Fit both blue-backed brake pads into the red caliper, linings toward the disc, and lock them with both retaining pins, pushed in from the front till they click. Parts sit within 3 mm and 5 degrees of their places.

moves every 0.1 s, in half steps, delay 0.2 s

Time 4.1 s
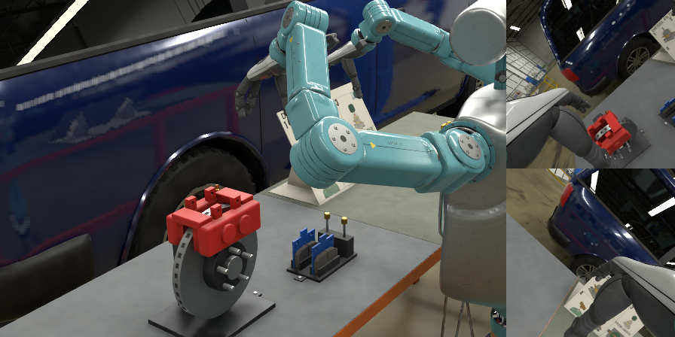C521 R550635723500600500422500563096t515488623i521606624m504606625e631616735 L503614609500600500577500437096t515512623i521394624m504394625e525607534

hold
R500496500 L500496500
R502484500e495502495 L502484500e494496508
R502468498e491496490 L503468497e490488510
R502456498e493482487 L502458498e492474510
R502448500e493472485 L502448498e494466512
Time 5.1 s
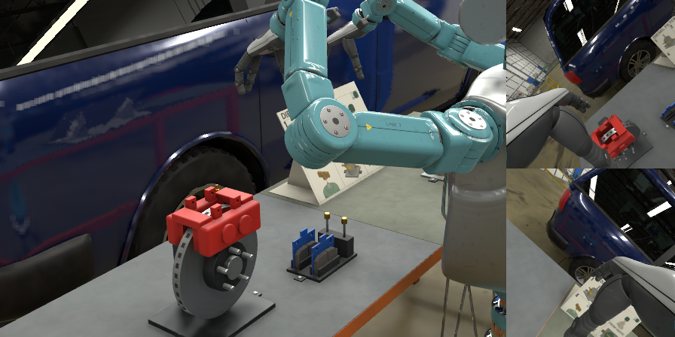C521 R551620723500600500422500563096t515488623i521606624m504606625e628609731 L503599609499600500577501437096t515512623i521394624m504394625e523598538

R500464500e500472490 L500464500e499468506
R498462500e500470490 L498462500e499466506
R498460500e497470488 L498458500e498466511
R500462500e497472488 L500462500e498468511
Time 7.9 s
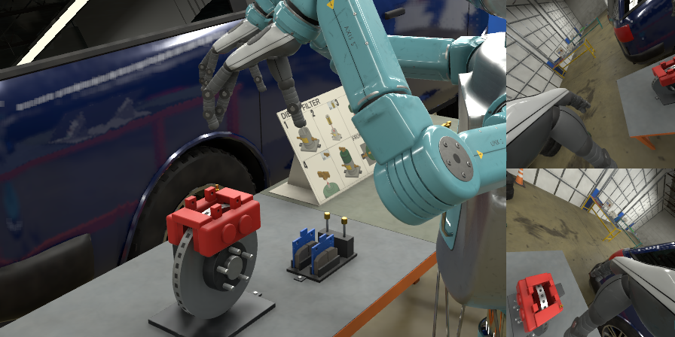C521 R484602617500600500401500516096t515488623i521606624m504606625e551596660 L500581494500600500599500484096t515512623i521394624m504394625e547584450

B499517524
B500507511
hold
hold
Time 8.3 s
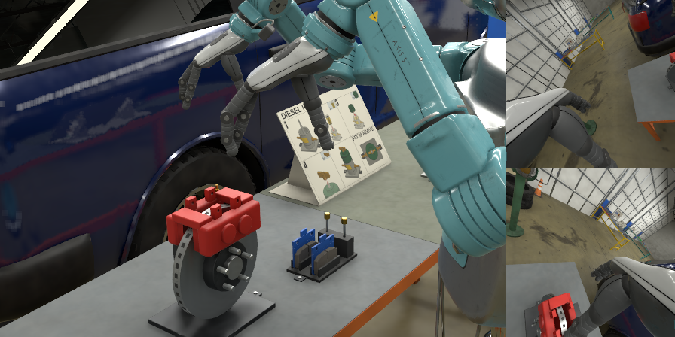C521 R478602593500600501400500506096t515488623i521606624m504606625e539596639 L506581472500600501600500493096t515512623i521394624m504394625e560584431

hold
hold
hold
hold
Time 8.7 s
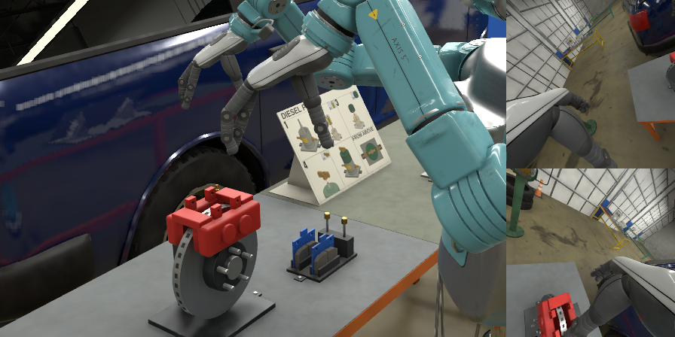C521 R478602595500600500400500507096t515488623i521606624m504606625e539597640 L506581474500600500600500493096t515512623i521394624m504394625e560584431

Ri501500500m501500500
Ri502500500
Rm502500500
R500500500i502500500
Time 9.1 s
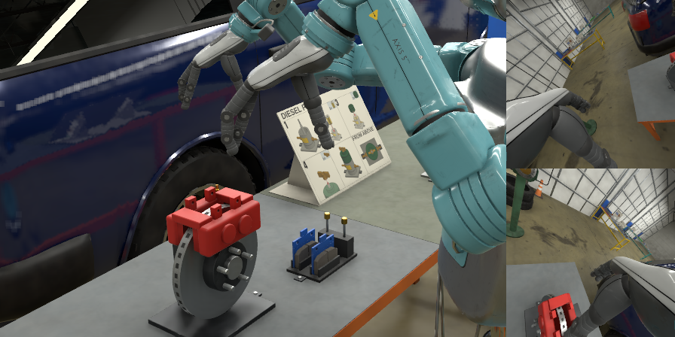C521 R478602595500600500400500507096t515488623i522605624m504606625e539597639 L506580474500600500600500493096t515512623i521394624m504394625e560584431

hold
hold
hold
R503504505500496500500t500501500i500496501m500498500
R509510512500490500500t500507501i500490501m500493500e510504524
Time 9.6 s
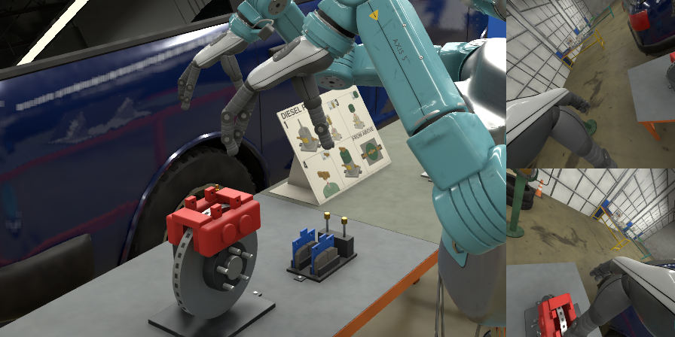C521 R478602595500600500400500507096t515488623i524605624m506606625e539597639 L506581474500600500600500493096t515512623i521394624m504394625e560584431

R519520522500482500500t500511501i500486501m500488500e521508548
R527530531500474500500t500515501i500488500m500488500e527518557
R533538538500466500500t500513500i500489500m500488500
R536542543500462500500t500512500i500489500m500488500
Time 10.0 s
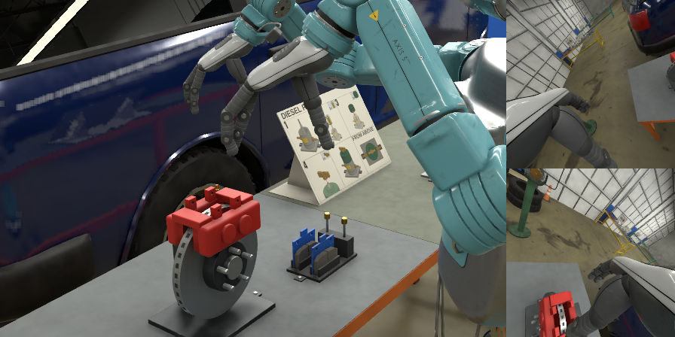C521 R482606599500600500400500494080t515499624i524592626m506596625e543599648 L506581474500600500600500493096t515512623i521394624m504394625e560584431

R537542545500460498500t500513500i500489500m500488500
R537542545500460498500t500513500i500489500m500488500
R537544545500460500500t500512500i500488500m500488500
R539544546500460500500t500510500i500488500m500488500
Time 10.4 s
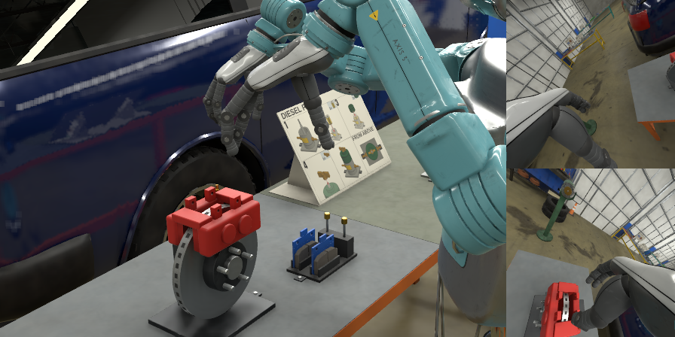C521 R489614607500600500405500469055t515512624i524580626m506583625e550605658 L506581474500600500600500493096t515512623i521394624m504394625e560584431

R539544544500460498500t500509500i500494500m500489500
R537544545500462498500t500504500i500495500m500495500
R537544545500462498500t500503500m500496500
R537542545500460500500t500499500m500499500
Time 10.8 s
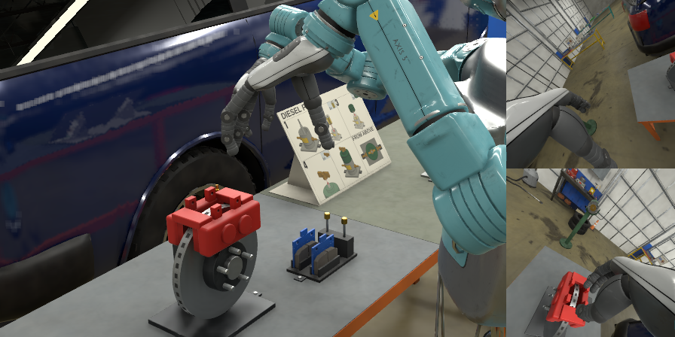C521 R497623616500600500418500443030t515524624i524568626m506569625e562612669 L506580474500600500600500493096t515512623i521394624m504394625e560584431

R537544545500460500500t500506499i499496499m500496499
R539544544500460500500t500502500i500500499m500499500
R539544544500460498500t500505499i500498499m500498499
R537544545500460498500t500500501i500502500m500501500
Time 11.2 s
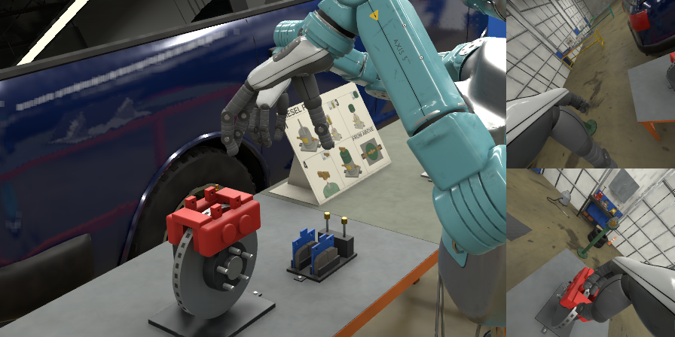C521 R506634627499600500441499420023t515528624i523564625m506566625e576616677 L506581474500600500600500493096t515512623i521394624m504394625e560584431

R537544545500460500500
R537546545502460500500
R534548541502460500500t500499500
R531552536500460500500
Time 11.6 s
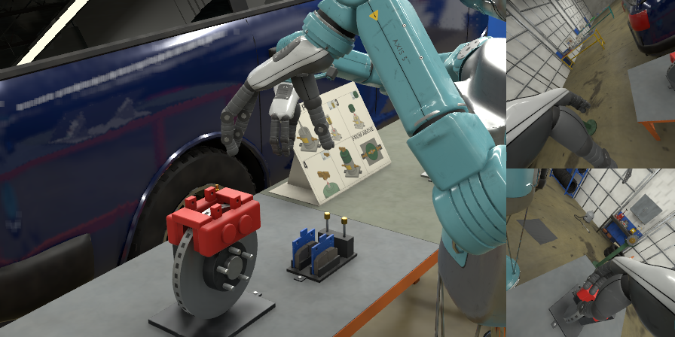C521 R514643636499600500467499406024t515528625i523566625m506566625e584617680 L506581474500600500600500493096t515512623i521394624m504394625e560584431

R526558531500460500500
R523562528502460500500
R522566526502460500500
R522566526502460500500
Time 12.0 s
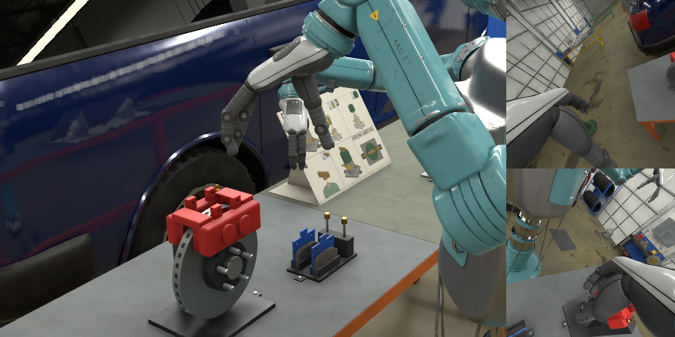C521 R519654643499600499492499400024t515527625i523566625m506566625e586618681 L506581474500600500600500493096t515512623i521394624m504394625e560584431

R522566524502460498500
R520566524502460500500
R520566524500460500500
R522566524500460500500
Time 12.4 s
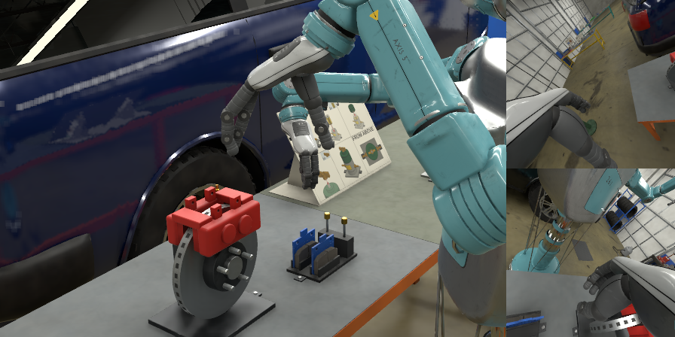C521 R524668648500600500521500402024t515527625i523566625m506566625e585623679 L506580474500600500600500493096t515512623i521394624m504394625e560584431

R522564524500460500500
R520564526502460500500
R520566524502460500500
R520564524502462500500
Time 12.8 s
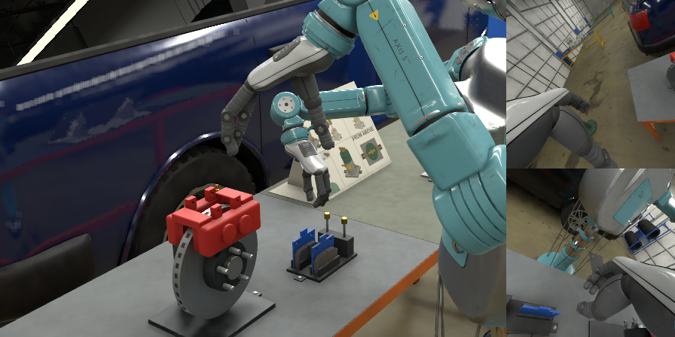C521 R529683654500600499552499415024t515527625i523566625m506566625e582628675 L506580474500600500600500493096t515512623i521394624m504394625e560584431

R519558522500464502500
R517550519500468502500
R511536514502478500500
R506522509502486500500
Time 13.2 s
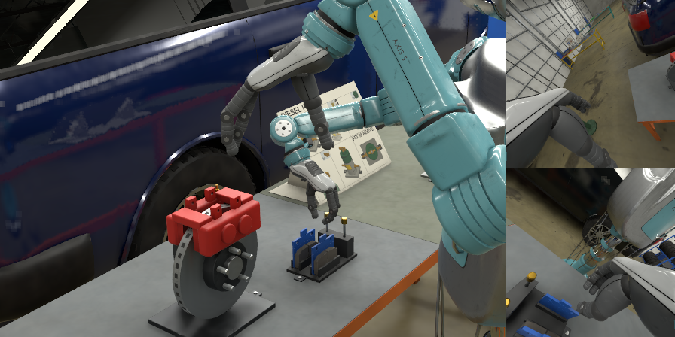C521 R533696659500600499573499431024t515527625i523566625m506566625e580631672 L506580474500600500600500493096t515512623i521394624m504394625e560584431

R503510503
hold
R500500500
hold
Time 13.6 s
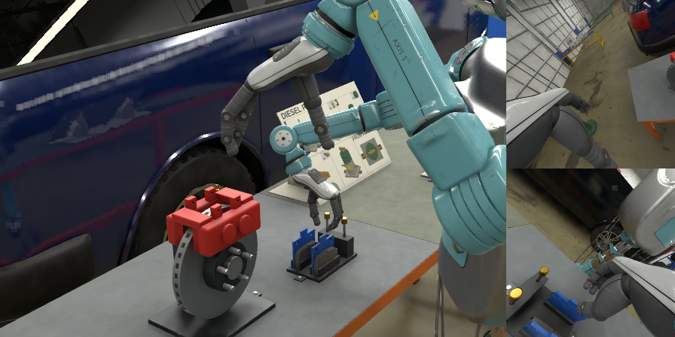C521 R534699660500600500577500436024t515527625i523566625m506566625e579632671 L506581474500600500600500493096t515512623i521394624m504394625e560584431

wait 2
R498508500t500502500i500499501m500498501
R498518500500498500500t500504499i501500500m500499500
R496532501t501511497i500496499m500496498
R497540503t500501500i500498500m500499500
R497542503
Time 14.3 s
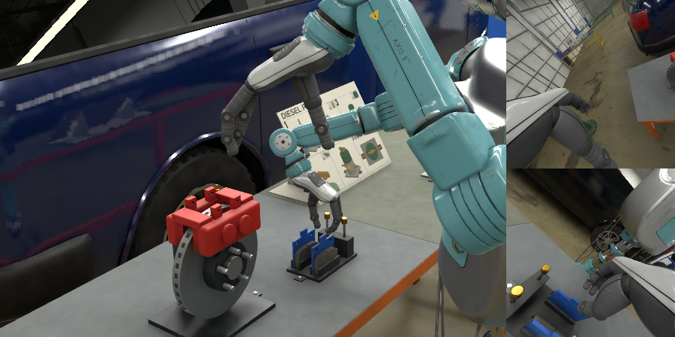C521 R534702660500600500577500436021t515529624i524566625m506565625e579633670 L506581474500600500600500493096t515512623i521394624m504394625e560584431

R498536502
R500526500
R500516500
R500508500
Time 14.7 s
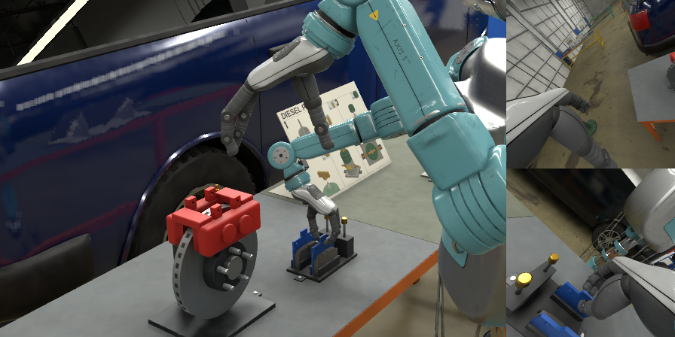C521 R533710660500600500577500436020t515530624i524564626m506565625e576636666 L506581474500600500600500493096t515512623i521394624m504394625e560584431

hold
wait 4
R500500502
hold
hold
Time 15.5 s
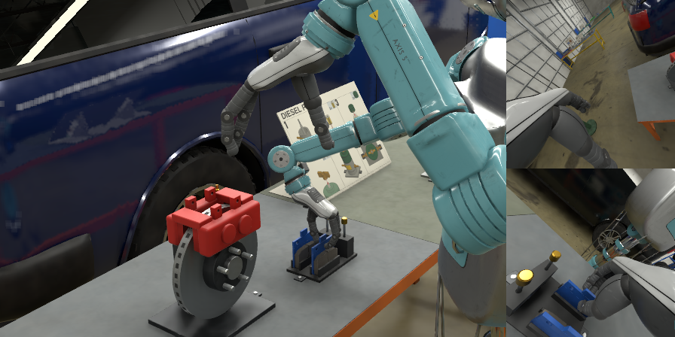C521 R533711660500600500577500436020t515530624i524564626m506565625e575637666 L506581474500600500600500493096t515512623i521394624m504394625e560584431

hold
Rt500505500i500494500m500495500
hold
Rt500505500i500494500m500495500
Rt500505500i500494500m500494500
